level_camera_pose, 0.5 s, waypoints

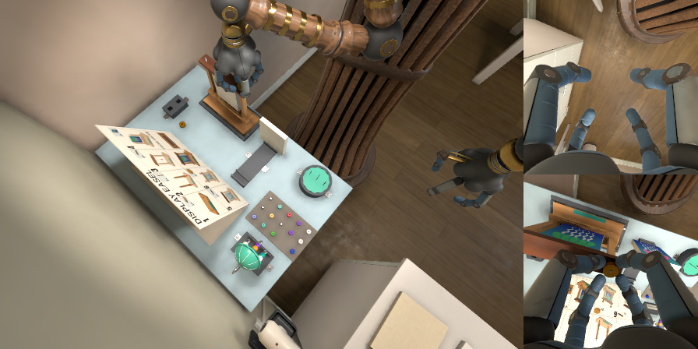R -74 684 517, 0 100 0, 34 0 -94, 31, tips 0 -26 178, 25 0 179, 0 25 179, -26 0 178. L 577 767 212, 0 100 0, -42 0 91, 90, tips 0 55 179, 55 0 179, 0 -55 179, -54 0 179. Base. Camera 1740, -1 95 30, 100 1 0
R482671379500600500534500406031t500500500i500500500m500500500r500500500 L644692303500600500458500591090t500500500i500500500m500500500r500500500 B500500500

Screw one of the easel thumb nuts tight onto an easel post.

R482671380500600500525500403021t500504500i495500500m500495500r504500500
